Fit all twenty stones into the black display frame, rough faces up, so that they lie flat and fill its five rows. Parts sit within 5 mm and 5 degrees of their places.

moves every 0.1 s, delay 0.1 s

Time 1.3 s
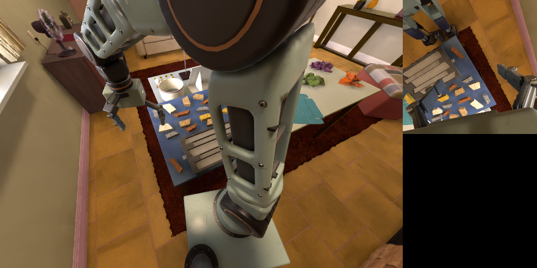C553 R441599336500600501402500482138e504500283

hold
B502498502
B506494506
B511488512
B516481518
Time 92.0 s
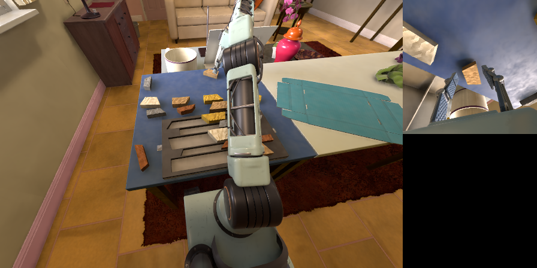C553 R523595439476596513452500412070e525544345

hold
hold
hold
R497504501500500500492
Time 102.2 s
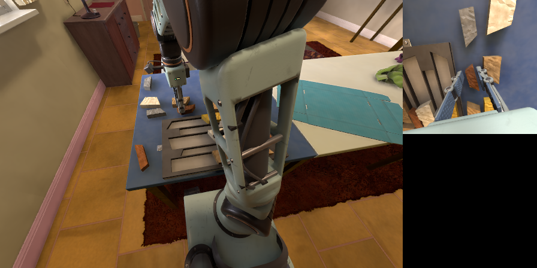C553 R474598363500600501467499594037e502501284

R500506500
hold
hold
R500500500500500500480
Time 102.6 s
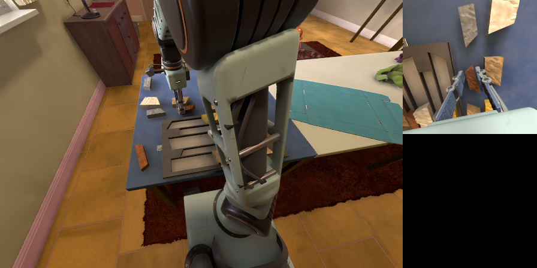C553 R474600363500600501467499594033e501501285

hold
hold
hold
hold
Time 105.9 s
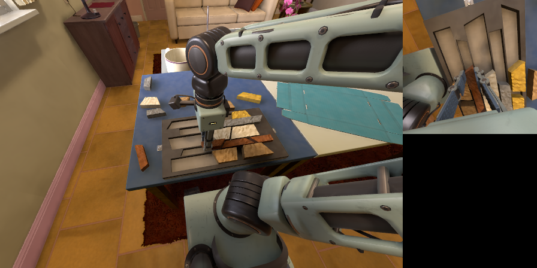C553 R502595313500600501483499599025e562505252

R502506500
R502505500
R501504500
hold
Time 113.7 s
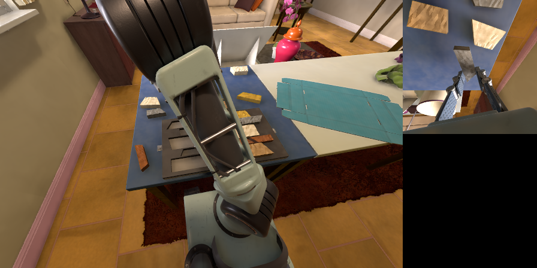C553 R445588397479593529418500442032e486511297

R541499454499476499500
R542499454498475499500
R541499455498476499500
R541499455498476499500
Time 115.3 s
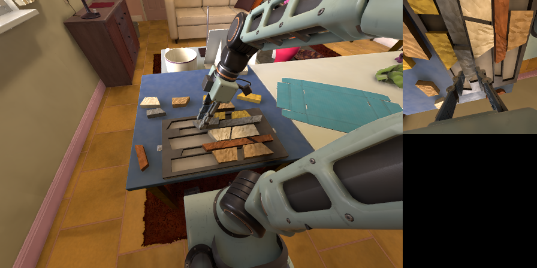C553 R499592336466594494517500401032e541498260

hold
hold
R501503500
R502507500
R502508500
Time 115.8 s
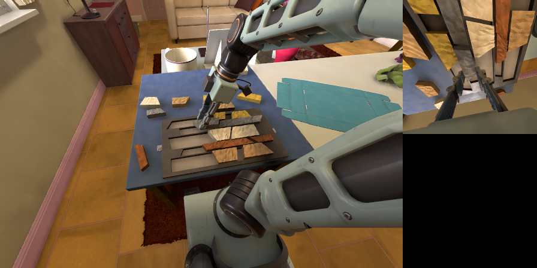C553 R499593337465594494517501401032e540497260

R502507500
R502506500501499499500
R501505500
R501503500500500500500
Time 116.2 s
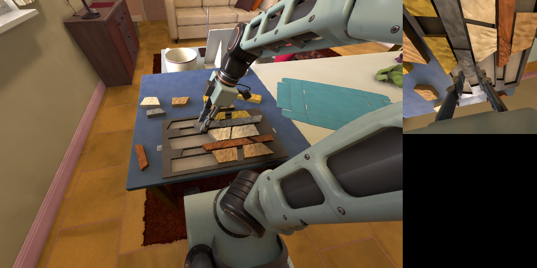C553 R500597337466594495518501402032e539497261

R501502500
hold
hold
hold
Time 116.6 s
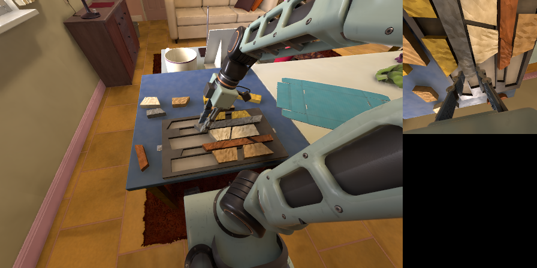C553 R500598337466594495518501402032e539497262

R500500501500500500510
R500500501500500500509
R500500500
hold
hold
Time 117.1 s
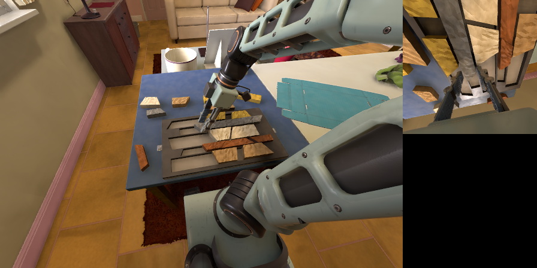C553 R500598337466594495518501402042e539497262

hold
R500489503500500499521
R501479509500500498500
R502482527501500495500
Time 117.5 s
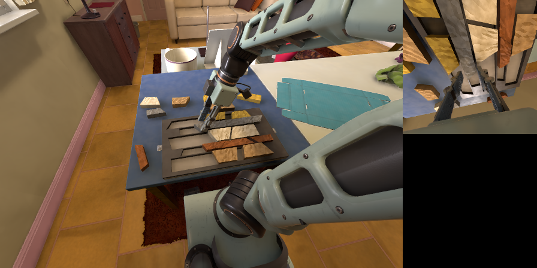C553 R500595338467594495518501402046e539497262

R503490546502501490500
R504497559502502487500
R505499564502502486500
R505501563502501487500
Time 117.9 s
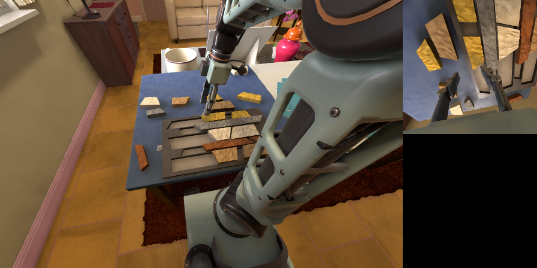C553 R502590359481598497516500401063e524496274

R505502557503501488500
R504504545503501490500
R502505531502501493500e478513523
R502505515e488507510
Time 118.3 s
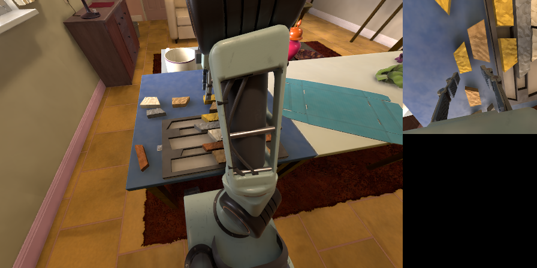C553 R504592381498600499515500401063e505503294

R501505504
hold
R500501500501500500500
hold
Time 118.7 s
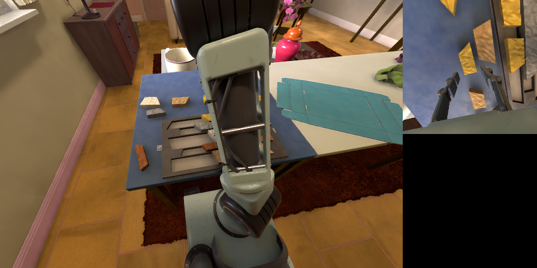C553 R504593383499600500514500401063e502505298

hold
R499506500500500500492
R499513500500500500490
R500514500
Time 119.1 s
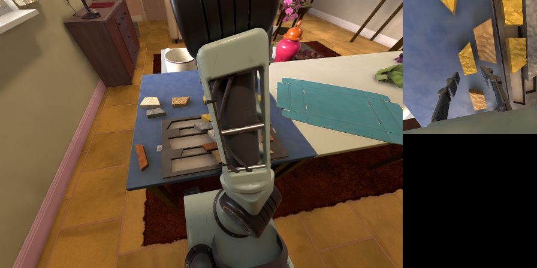C553 R504595383500600501514501401059e502505297

R500512499500500500493
R500509499
R500506500
hold
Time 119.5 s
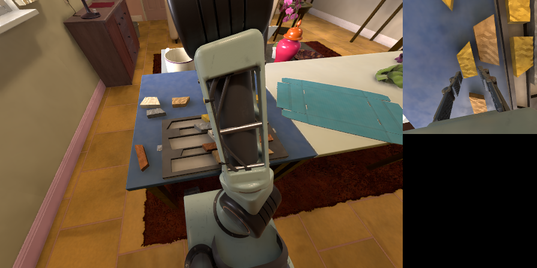C553 R504600383500600500514501401048e501506299

hold
R500500500500500500480
hold
hold
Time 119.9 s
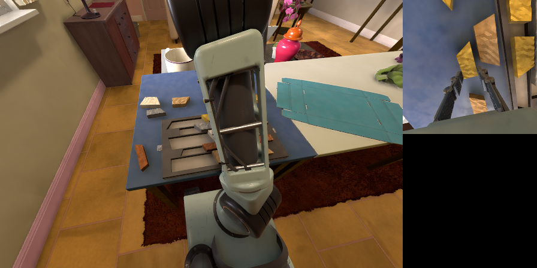C553 R504600383500600500514501401040e501506299

hold
hold
hold
hold
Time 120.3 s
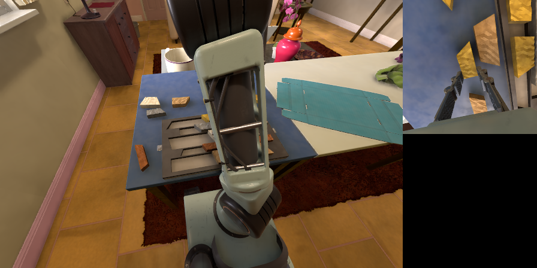C553 R504600383500600500514501401040e501506299

hold
R500492500
R499482499
R496472493
R491469483
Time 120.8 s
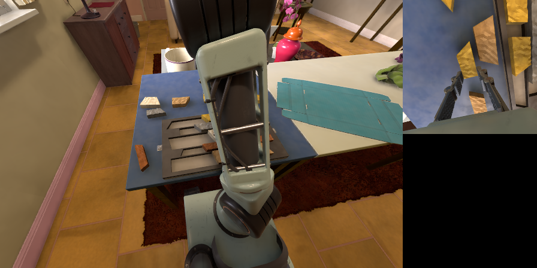C553 R504597383499600500514500401039e502505298

R484476467501499500500
R476487454
R473495448499499500500
R474499448499498500500
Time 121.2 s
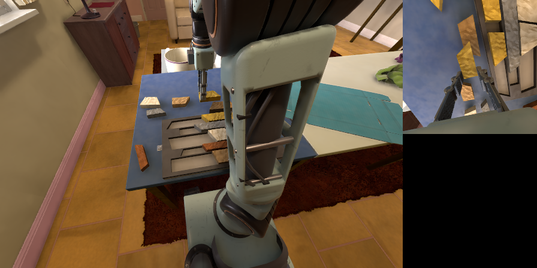C553 R497587370499600502515502401039e510499284

R476501453
R479503459499499500500
R486507472
R492511484
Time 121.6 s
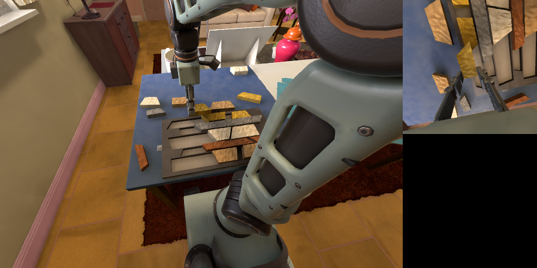C553 R486588349499600502517502401039e524496272

R496509493
R499505498
R500502500
hold
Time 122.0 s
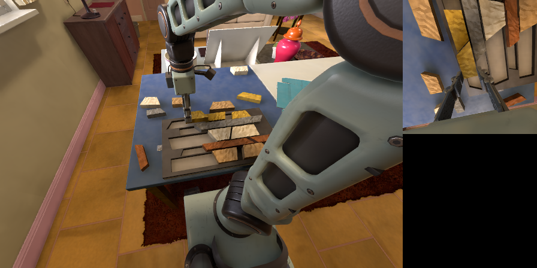C553 R484592345499600501517501401039e525496271

R500499500500500499500
hold
R500500500
R501504500
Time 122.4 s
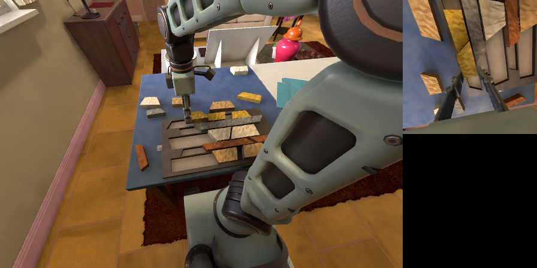C553 R484592345500600501517501401039e525496271

R502508500500499501500
R502508500
R501506501500500500500
R501505500
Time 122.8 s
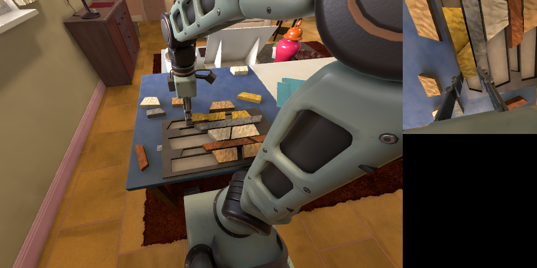C553 R484595345498600501518501402039e524496271

R502505500
R502504500
hold
R500500500
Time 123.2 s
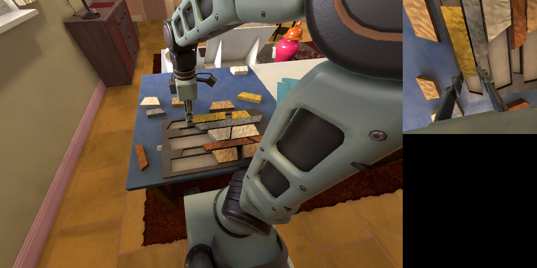C553 R485598345499600501518501402039e523496272

hold
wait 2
R500500500500500500510
R500500500500500500509
hold
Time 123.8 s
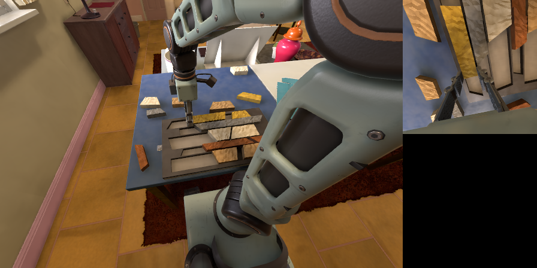C553 R485598345499600501518501402042e523496272

hold
hold
hold
R502490502500500500521
R505481505
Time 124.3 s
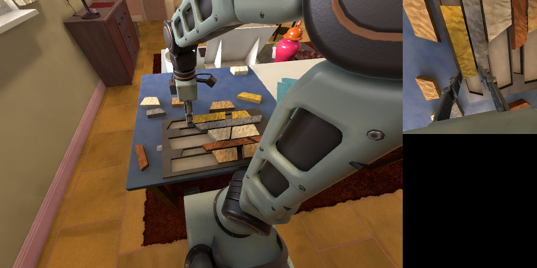C553 R485597345499600501518501402049e523496272

R517482515500501500500
R531489525500502500500
R541495533500502500500
R545499537500502499500
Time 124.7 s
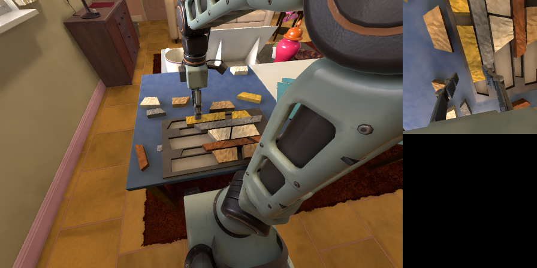C553 R495591353498600501516501401070e524496272

R543501536500503499500
R538501531e477505522
R529502523501502499500
R518503515
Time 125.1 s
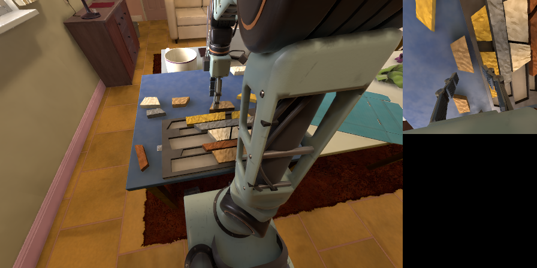C553 R513591367499600500513500401070e515498281

R509504507
R502505502
hold
hold
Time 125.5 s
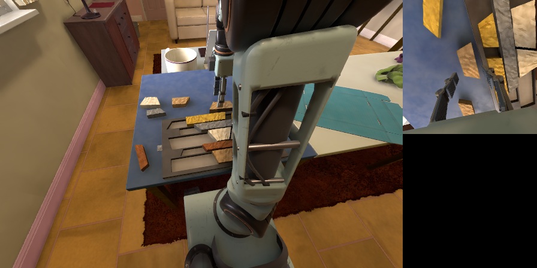C553 R516593370500600501512501401070e512499285

hold
R499508500500500500487
R499515500500500500485
R500516500
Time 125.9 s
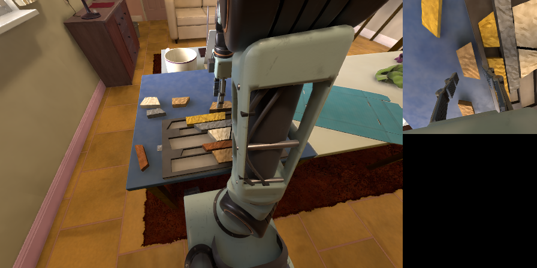C553 R516595370500600501512501401066e511499285

R501513500
R500509500
R499505500
R500502500
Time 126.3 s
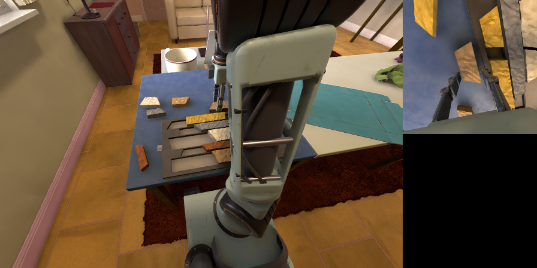C553 R516600370500600501512501401055e510500287

hold
hold
R500500500500500500480
hold
hold
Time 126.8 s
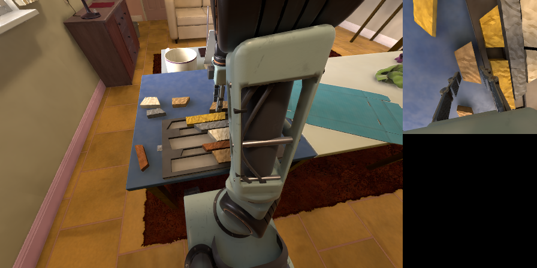C553 R516600370500600501512501401054e510500287

hold
hold
hold
hold
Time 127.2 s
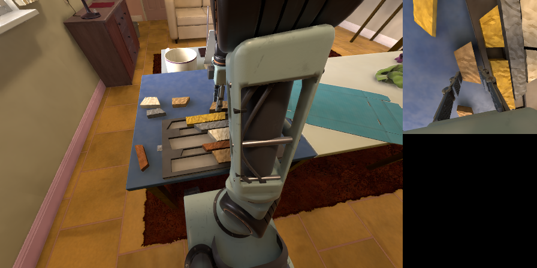C553 R516600370500600501512501401047e510500287

hold
R500491500
R499481498
R496471490
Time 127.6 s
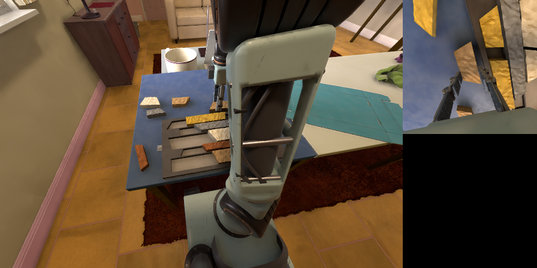C553 R516599370500600501512501401047e510500287

R492468480
R487476463500499500500
R482489448
R479496442499498500500
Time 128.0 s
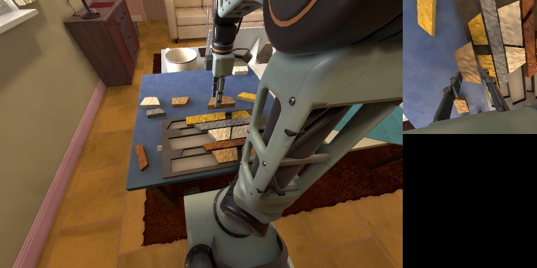C553 R512588361500600501512501401047e522497275

R479498442
R480499442499499501500
R479500441499499501500
R479500441498498500500
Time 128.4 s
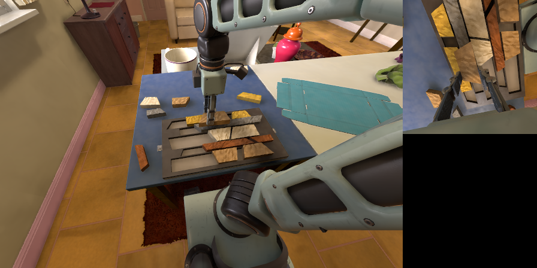C553 R503587335500600502514502401047e546498259

R479500442e528512484
R481500446e524511488
R483502452498499501500
R488507466
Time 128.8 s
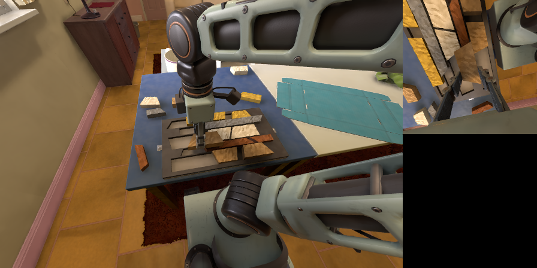C553 R494587311500600502516502401047e559504252

R493511479499499500500
R496510490
R498506497499500500500
hold
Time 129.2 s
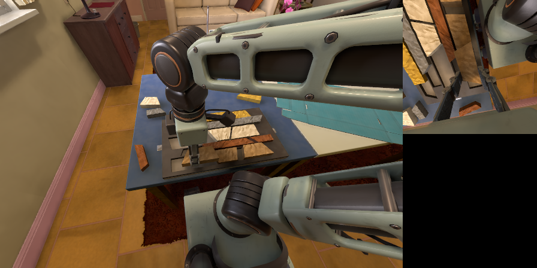C553 R491591300499600502517502402047e562505250

hold
hold
R500503500
R500508500
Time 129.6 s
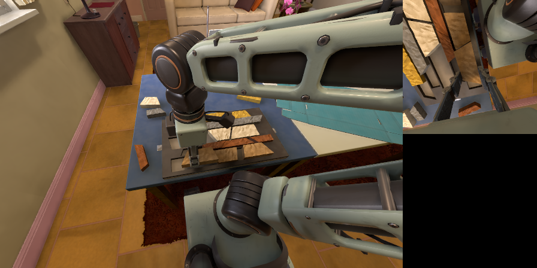C553 R490592300499600501517501402047e561505250

R501509500
R503507500
R505505501
R508504501
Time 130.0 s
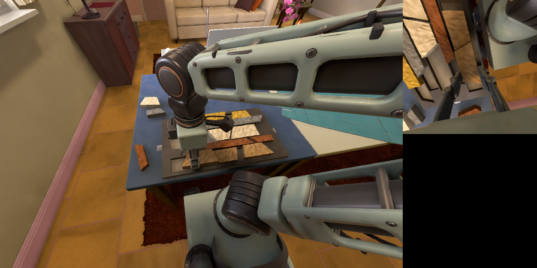C553 R491596300499600501517501402047e561505250

R509502502
R510500502
R509499502
R509499502
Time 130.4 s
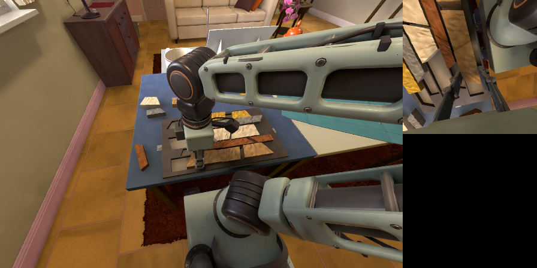C553 R495597301499600501517501402047e563506249

R506500501
R503501500
hold
hold
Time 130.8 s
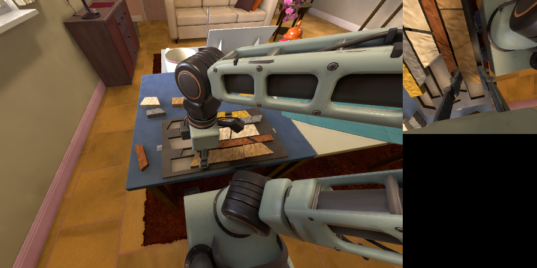C553 R497598301499600501517501402047e564507248

R500499500
hold
R500500500500500500510
R500500500500500500509
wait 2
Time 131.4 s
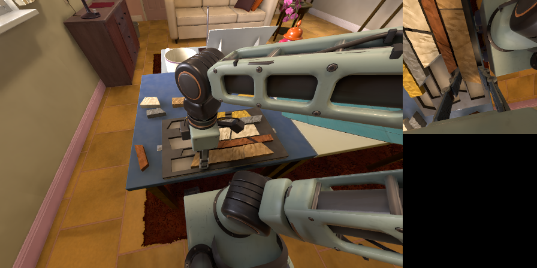C553 R497598301499600501517501401055e564507248

hold
hold
Re505501507
Re513503516
Re517505521
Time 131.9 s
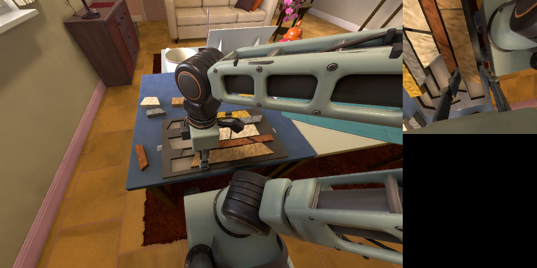C553 R497598301499600501517501402056e565507249

Re517506524
Re517507525
Re516508526
Re516510527
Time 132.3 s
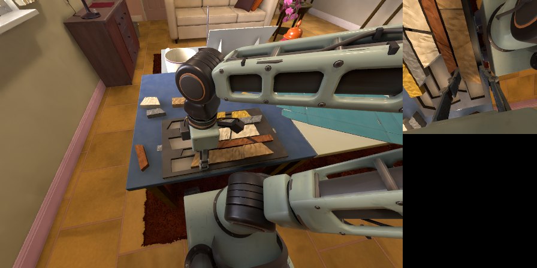C553 R497598301499600501517501401056e573510259

Re515511529
Re514511530
Re513512531
Re512514532
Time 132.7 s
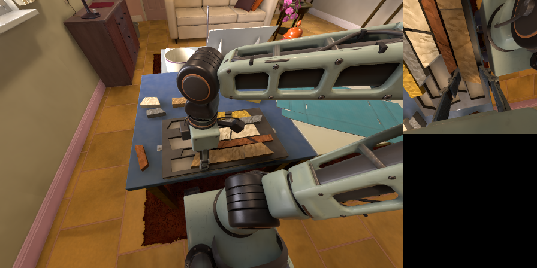C553 R497598301499600500517501401056e579514272

Re510515533
R500499500e509517535
R500499500e507518535
Re505519536
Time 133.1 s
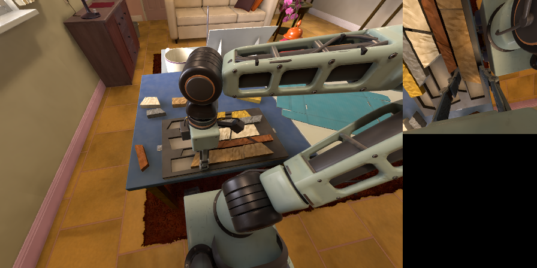C553 R497598301499600500517501401056e584521286

Re503520537
R500497501500499500521e499519533
R498488502e497508517
R492481508e491495506
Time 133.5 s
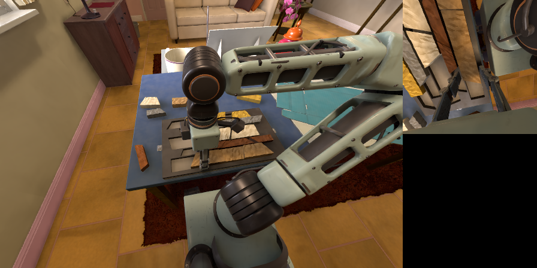C553 R497597301498600500518500402057e586530302

R480484522501502499500e479484507
R469491536e468478511
R461496544500502500500e460477514
R458499548500503501500e457479516
